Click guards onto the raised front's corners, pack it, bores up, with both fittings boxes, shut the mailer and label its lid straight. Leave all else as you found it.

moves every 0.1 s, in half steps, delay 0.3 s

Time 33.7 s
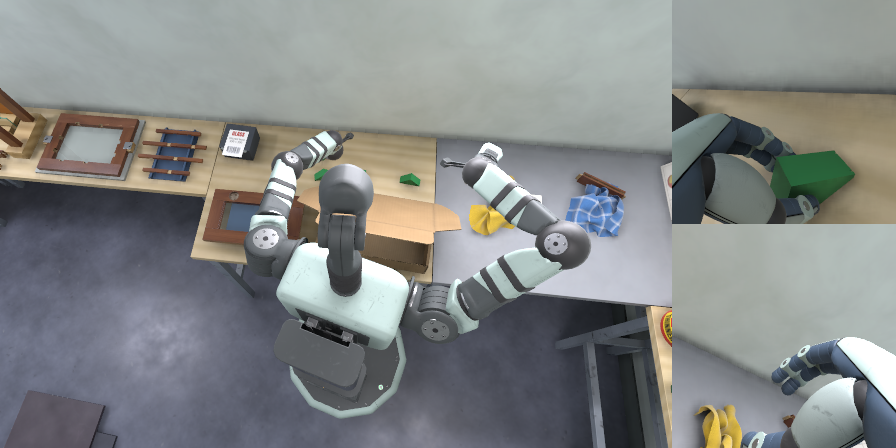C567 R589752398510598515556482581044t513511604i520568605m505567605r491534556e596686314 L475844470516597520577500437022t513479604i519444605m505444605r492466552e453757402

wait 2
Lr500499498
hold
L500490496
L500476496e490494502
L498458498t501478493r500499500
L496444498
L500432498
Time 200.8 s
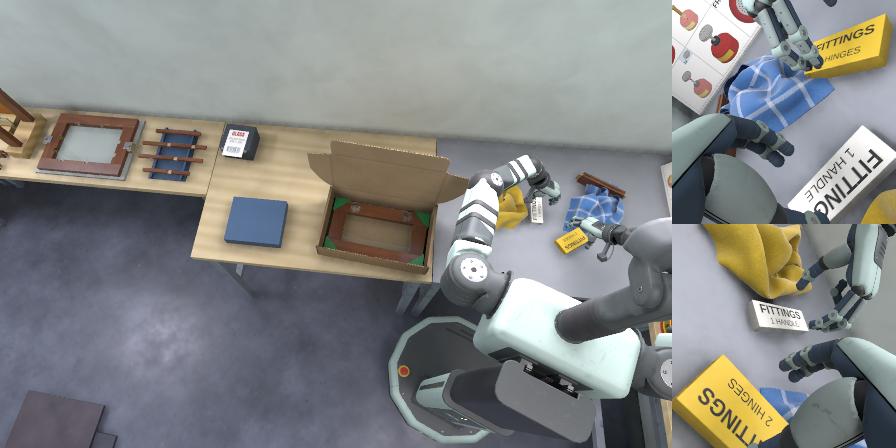C567 R689835375500600500452500588077t513494605i520584605m505584605r492534556e714732308 L664836407500600500401500513053t513493605i520428605m506428605r492466555e589752379

R498530498 L498530498
R500520498 L498518496
hold
hold
hold
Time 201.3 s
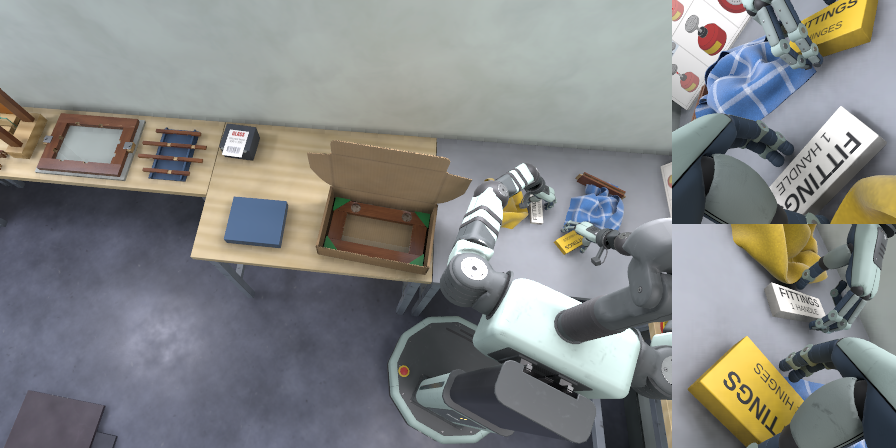C567 R689844375500600500452500588077t513494605i520584605m505584605r492534556e712740310 L664845408500600500401500513055t513495605i520427605m506427605r492466556e594759375

hold
hold
L498496496
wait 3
R498498498t500504500i500497500m500497500 Lt500497500i500503500m500504500
Rt500505500i500495500m500496500 Lt500496500i500505500m500505500
Rm500496500 Lt500496500m500505500
Rt500504500i500496500m500495500 Lt500496500i500505500m500505500
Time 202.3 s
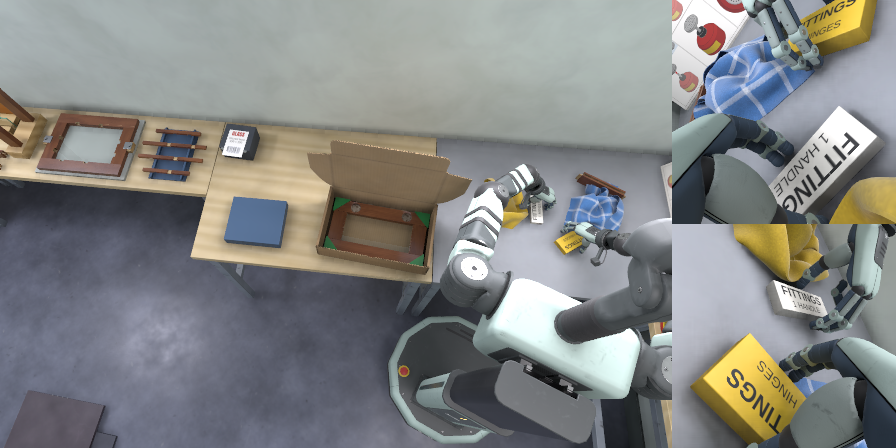C567 R689844375500600500452500588077t513494605i520584605m505584605r492534556e712741310 L664845407500600500401500513055t513495605i520427605m506427605r492466556e594759375

Rt500504500i500496500m500495500 Lt500496500i500505500m500505500
Rt500505500i500495500m500495500 L498498496t500496500i500505500m500505500
Rt500504500i500496500m500495500 Lt500496500i500505500m500505500
Rt500504500i500495500m500495500 Lt500496500i500505500m500505500
Rt500504500i500495500m500495500 Lt500500499i500501500m500501500
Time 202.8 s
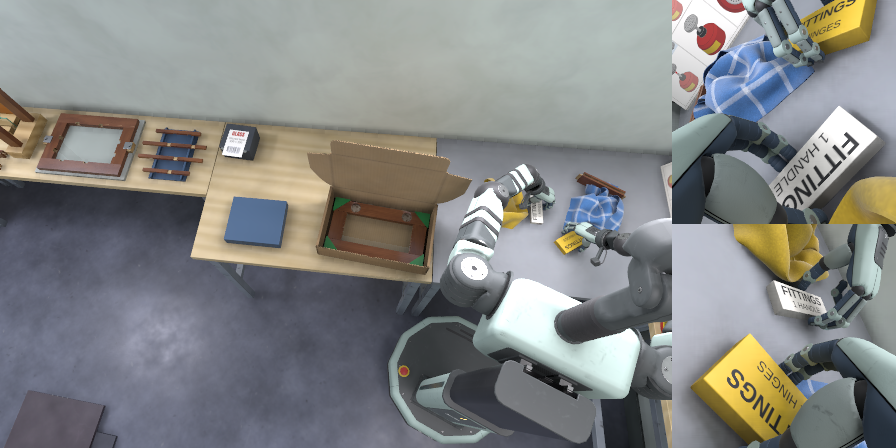C567 R689844375500600500452500588064t513501605i520577605m505577605r492534556e712741310 L664845407500600500401500513042t513489605i520434605m506435605r492466556e594759375

Rt500504500i500495500m500495500 Lt500492499i500503499m500503499r500500499
Rt499500500i501500500m501500500 Lt501484497i499506498m499507497r500500497
Rt500507500i500497500m500497499r500500499 Lt501478496i499509498m499510497
Rt501516499i499493500m500493499r500500497 Lr500500498
Rt501521497i499490499m500490498 Li499510498m500510497r500500498
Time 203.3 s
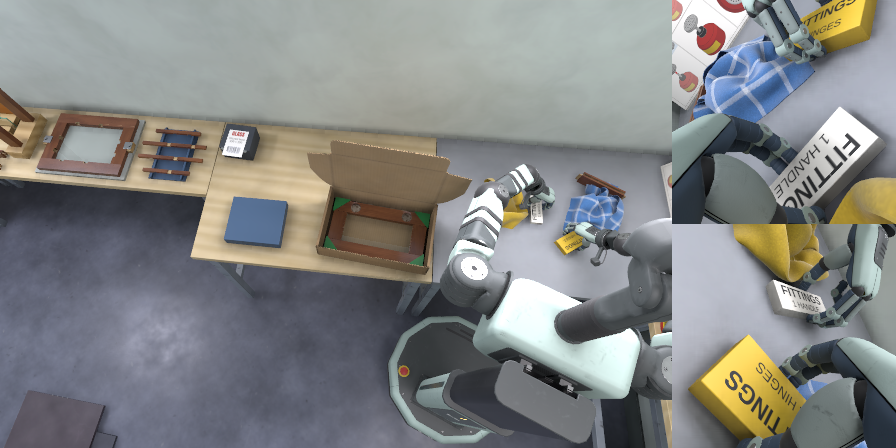C567 R689844375500600500452500588053t513506605i520571605m505571606r492534556e712741310 L664845407500600500401500513036t513487604i520438605m505438605r492466554e594759375

Lr500500498
Rt501521497i499489499m500489498r500500498 Lr500500498
Rr500500498
Rr500500498 Lr500500498
hold
Rr500500498
Lr500499498
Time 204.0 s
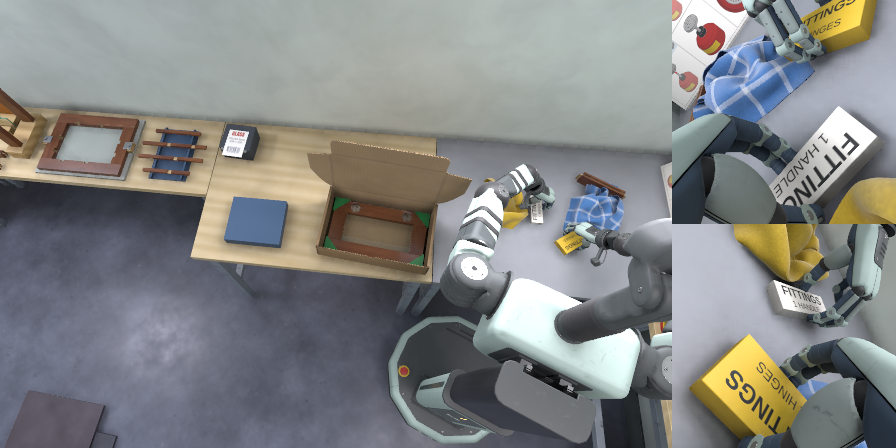C567 R689844375500600500452500588050t513508604i520570605m505570605r492534551e712741310 L664845407500600500401500513035t512486604i520439605m505439605r492466550e594759375

hold
Rr500501498
hold
R498490498 L496490496r500499499
R498478498 L496476496
R498458500t502521497r500501499 L496458496
R498440500 L498442496
R498428498 L496430496
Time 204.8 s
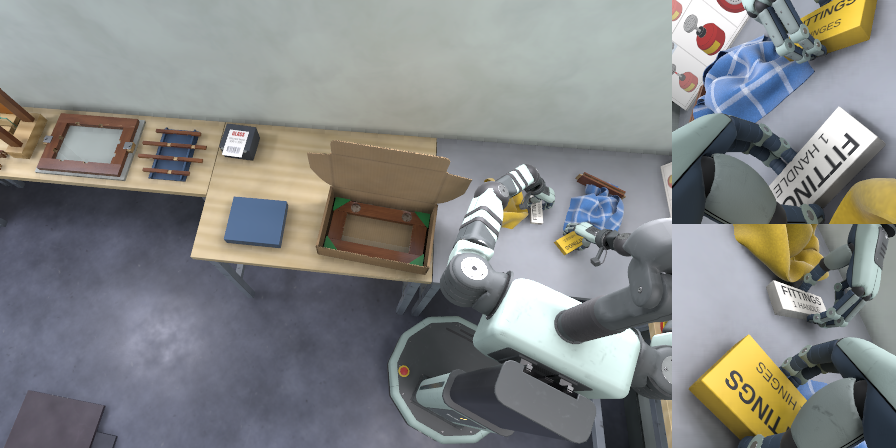C567 R689843375500600500452500588050t513508604i520570605m505570605r492535548e712739310 L664844407500600500401500513035t512486604i520439605m505439605r492465547e593758376

R498424498 L496424496e479462517
R498420500 L498420496
R498422498 L498422496
R498438498 L498438498
R498470498 L496470498
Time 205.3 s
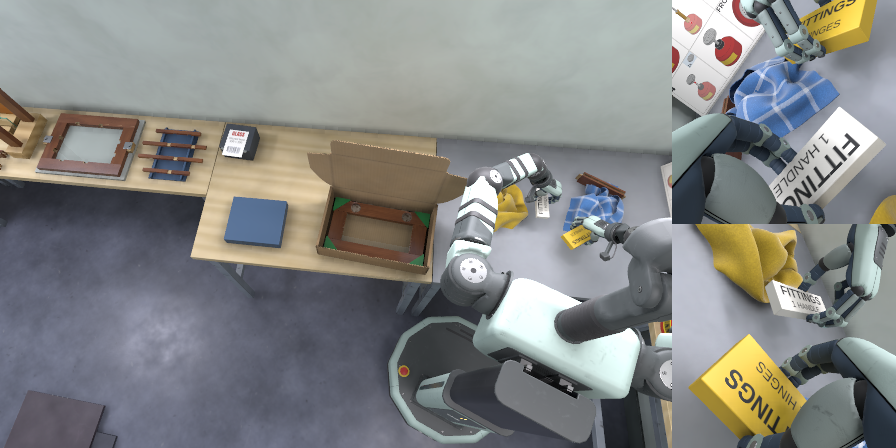C567 R689828375500600500452500588050t514508604i519570605m505570605r492536547e714728308 L664829407500600500401500513035t512486604i520439605m505439605r492464547e587748381

hold
L500498498
hold
hold
hold
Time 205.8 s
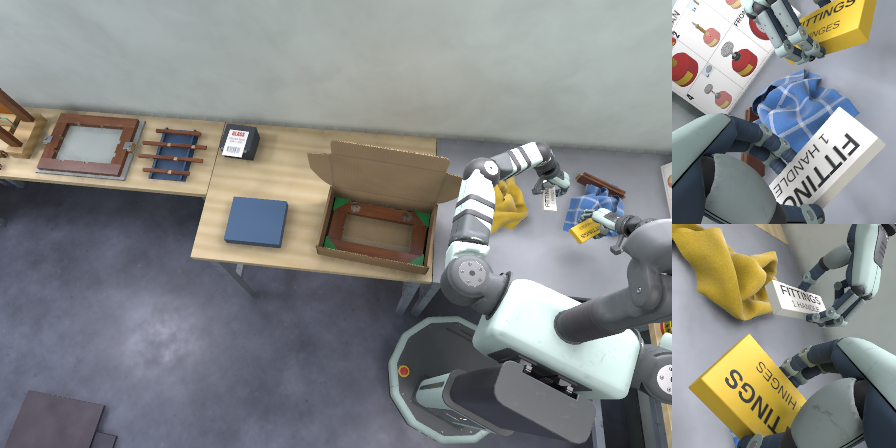C567 R689817375500600500452500588050t514508604i519570605m505570605r492536547e714719305 L664818407500600500401500513035t512486604i520439605m505439605r492464547e584741383

hold
R498496498
hold
hold
hold
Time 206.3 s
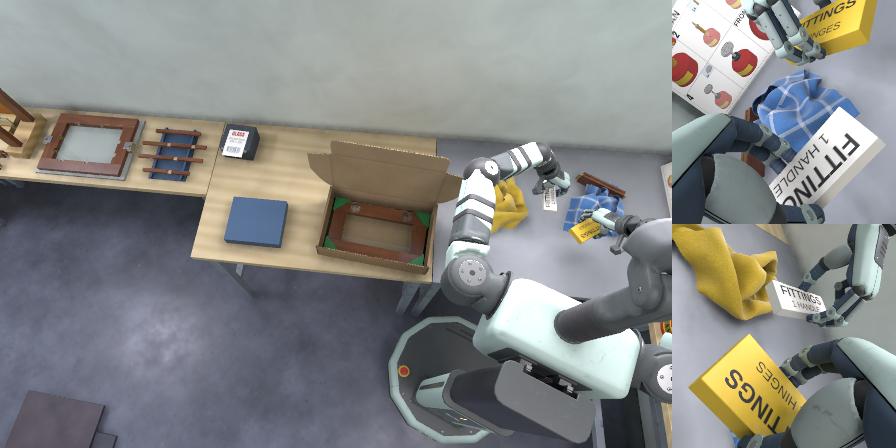C567 R689817375500600500452500588050t514508604i519570605m505570605r492536547e714719305 L664818407500600500401500513035t512486604i520439605m505439605r492464547e584741383

R493502476492520504500e510506490 L479474469496490506500
R488504456484540509500t500521497i500489499m499489498e511498484 L458448440492480512500
R488498444482548509500 L447440428491472516500
R490492440484550507500 L445446430489466520500
R496486440488550502500 L452458440491462522500
R504478438490550500500 L456468450493460522500
R515466433496550496500 L460476456497456520500e498480498
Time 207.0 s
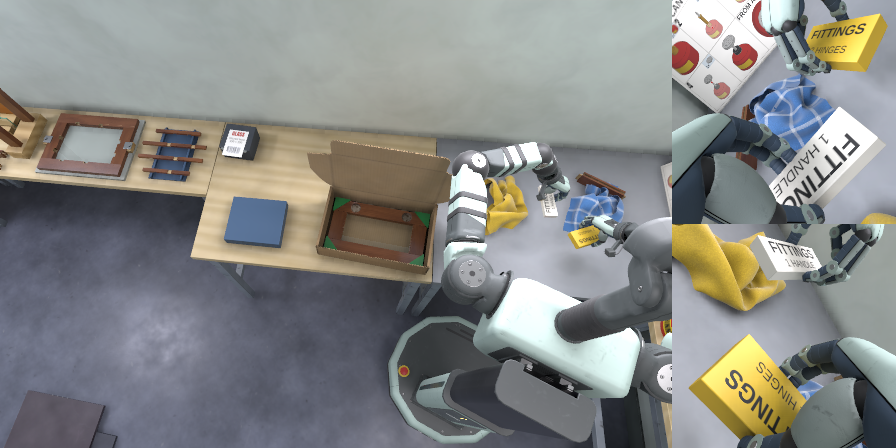C567 R687817366494599490478508597050t513508604i520570605m505570605r492536547e717716300 L656808395491599494400491497035t512486604i520439605m505439605r492464546e572733385

R525454433502550490500 L460480462499454518500e502484498
R536442437511546486500 L461486464503454516500e508484498
R542438446517540481500 L463488469506458512500
R529458467512526488500 L477494481504474508500
R512484488
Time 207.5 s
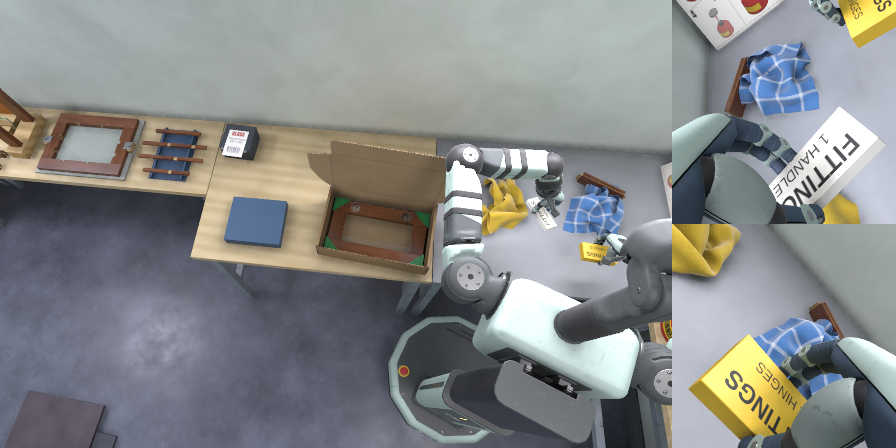C567 R692809349493599492525510596050t513508604i520570605m505570605r492536547e718705289 L644801383477596484413473460035t512486604i520439605m505439605r492464546e570727385

hold
L500500500500500500500
L498498498
hold
B496506502
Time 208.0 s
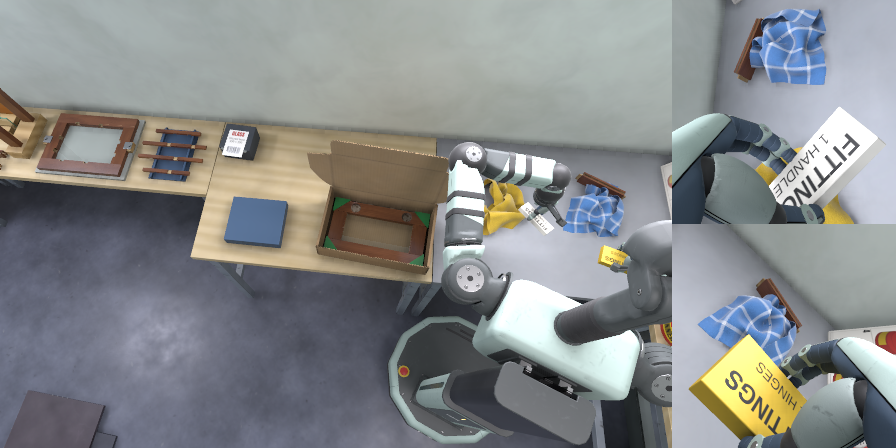C567 R697802343500600500540501592050t513508604i520570605m505570605r492536547e718701285 L640800380475595482422470446035t512486604i520439605m505439605r492464546e571725384

B490517505
B483529508
B476538511
B471546514
B469551516
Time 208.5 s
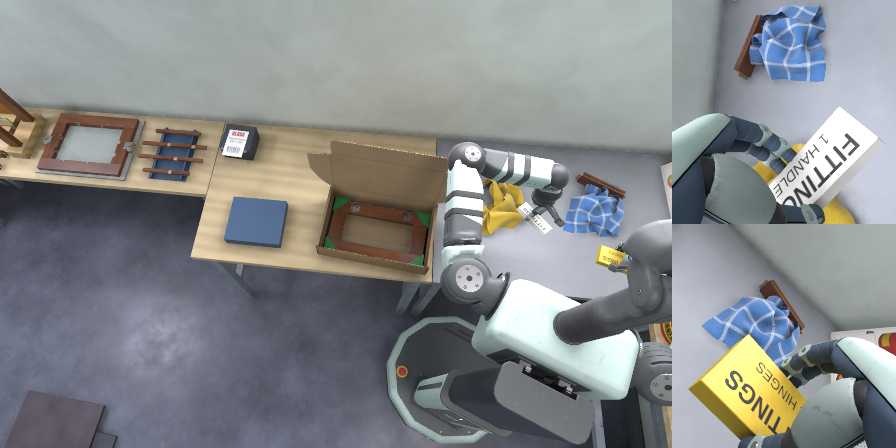C567 R695803344499600499540501592050t513508604i520570605m505570605r492536547e714701286 L637800379475595482422469445035t512486604i520439605m505439605r492464546e566725384

B468552516
B468551515
B471546514
R502500498502500500500 B476539512
B482529509
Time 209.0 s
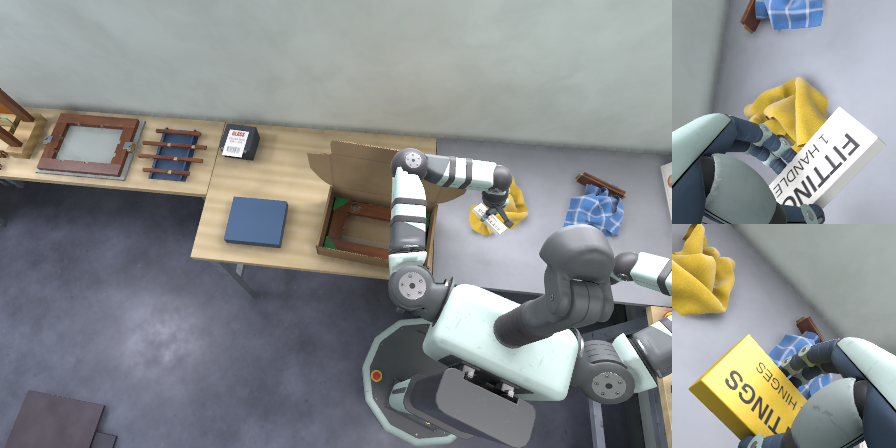C567 R656802347500600499534501594050t513508604i520570605m505570605r492536547e678701290 L597800379477595481425470441035t512486604i520439605m505439605r492464546e524725379

R506502498 B489519506
B495509502
B498509502
B496519505
B493533509
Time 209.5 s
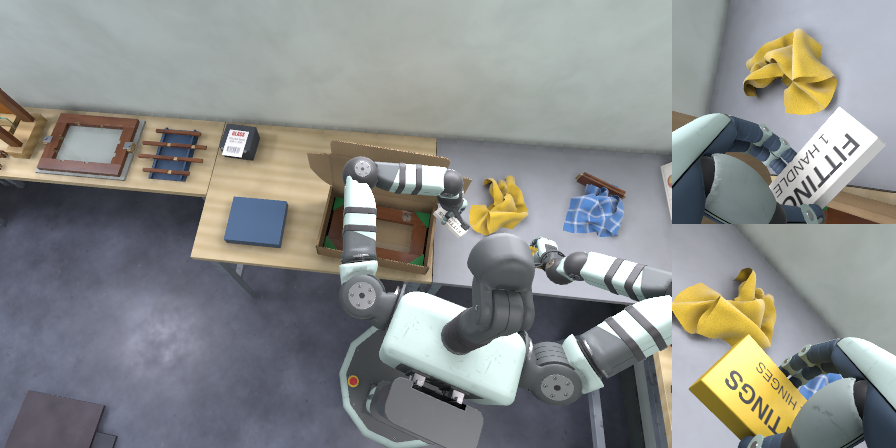C567 R633802348500600500531500595050t513508604i520570605m505570605r492536547e661702292 L573800378478595480427470438035t512486604i520439605m505439605r492464546e505725376

B490545512
B488554515
B487558516
B487559515
B487557515
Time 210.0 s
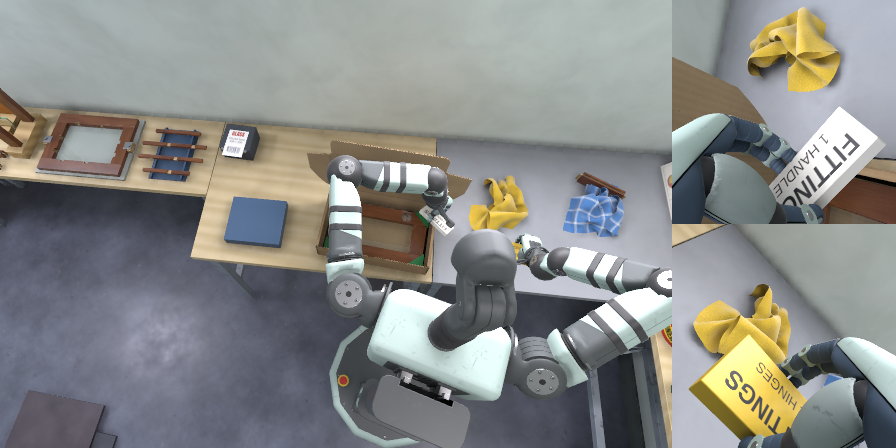C567 R621802352499600500528500596050t513508604i520570605m505570605r492536547e647701298 L559800381477595480429469436035t512486604i520439605m505439605r492464546e488725377

B488551514
B491542512
B494531508
B496518505
hold
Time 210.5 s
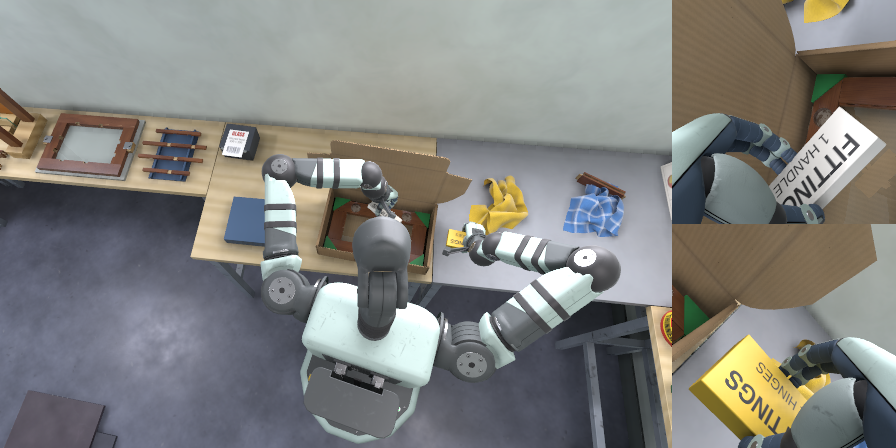C567 R580802362500600500522500597050t513508604i520570605m505570605r492536547e610701309 L517800387479595478433470432035t512486604i520439605m505439605r492464546e447725379

Rt502521497i499489499
hold
hold
hold
hold
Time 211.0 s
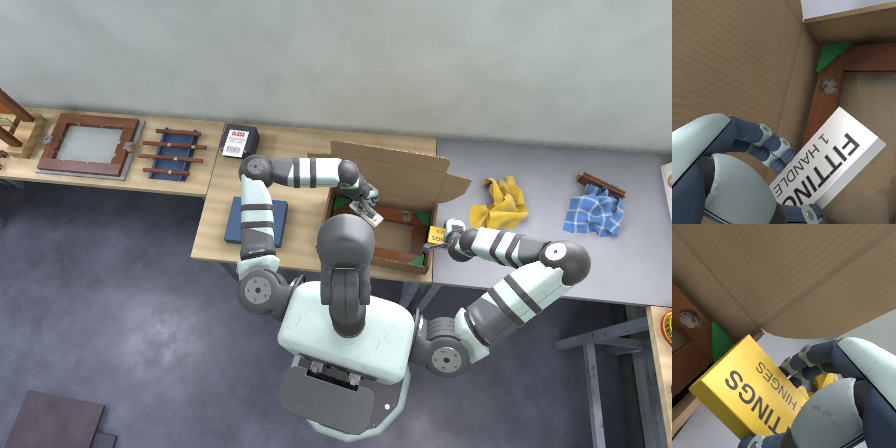C567 R573802363500600500521500598050t513508604i520570605m505570605r492536547e605702310 L510800388479595478434470431035t512486604i520439605m505439605r492464546e441725379

hold
Lt502479495
hold
hold
L490512498510478500500e508494500
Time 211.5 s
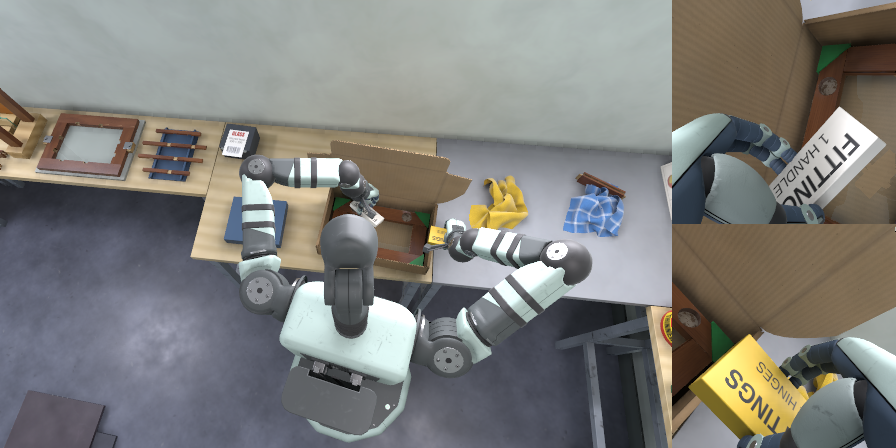C567 R572802363500600500521500598050t514508604i520570605m505570605r492536547e605701311 L509800388479595478434470431035t512486604i520439605m505439605r492464546e441725379

R500496500 L480528501518456499500e520486499
R504496500 L476534501524450495500e528484499
L478534501526450489500e530494501
R504498498 L476536499527452483500e530498501
L476536499525458479500e536498499
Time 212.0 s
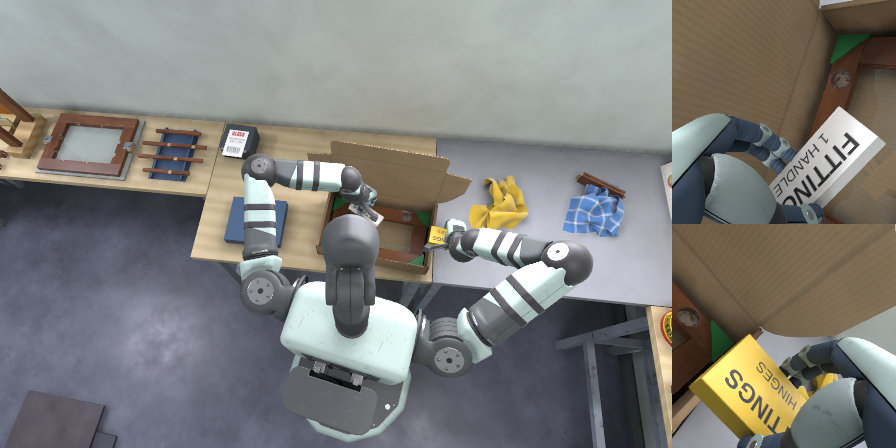C567 R573802364500600500521500598050t514508604i520570605m505570605r492536547e605702310 L507804388484597483450477417035t513486604i520438605m505439605r492464546e444722378

L484522499517476485500e524500499
R498496498 L494504498506492494500
hold
Rt500521497m501490498
hold
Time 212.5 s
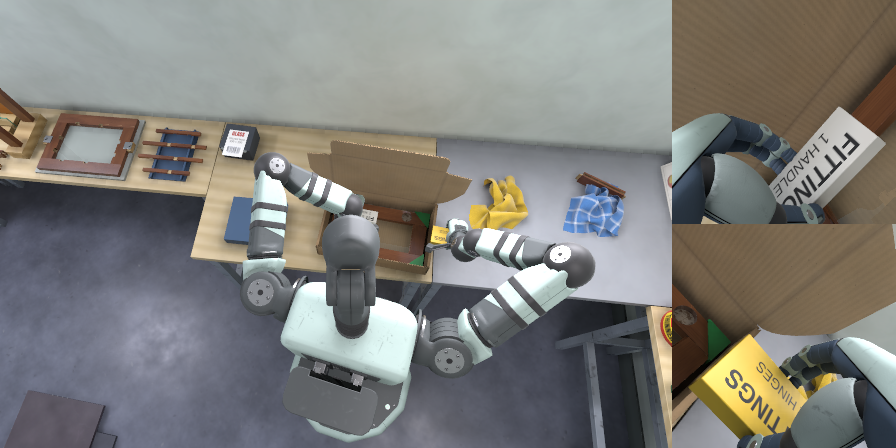C567 R574802364500600500521500598050t514508604i520570605m505570605r492536547e605702309 L503812389499600499478499402035t513486604i520438605m505439605r492464546e451722378

hold
L498500498
hold
hold
L498500500
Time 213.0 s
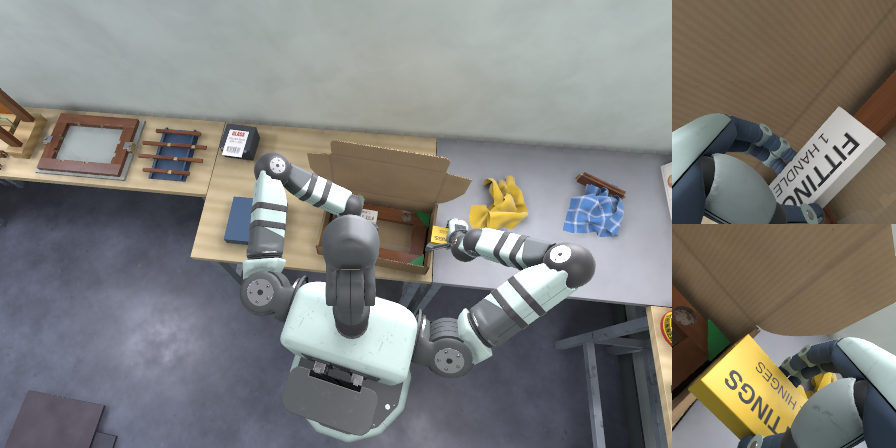C567 R574802364500600500521500598050t513508604i520570605m506570605r492536547e606702309 L503812389500600499479499402035t513486604i520438605m505439605r492464546e450722378

hold
L498498498
L500510496
L502536494502498500500
L504554492
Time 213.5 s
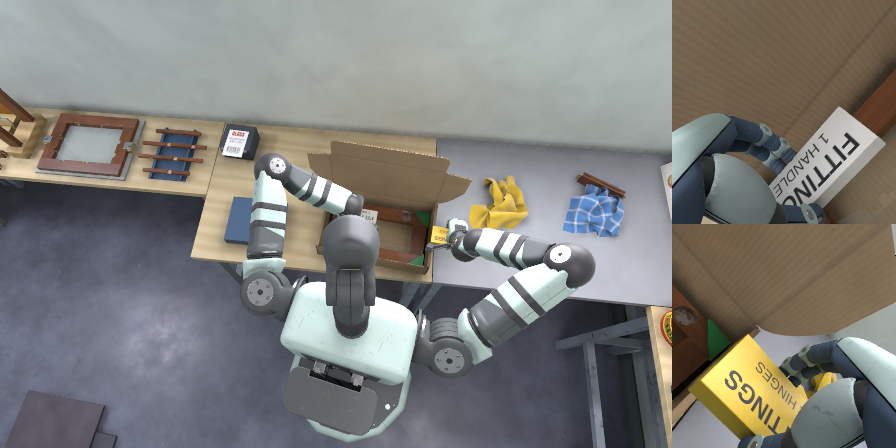C567 R574802364500600500521500598050t513508604i520570605m506570605r492536547e606702309 L503812389500600499479499402035t513486604i520438605m505439605r492464546e450722379

L502558494
L500556498
R498498498 L498556498
L498552498e498546500
L498548498e496542502
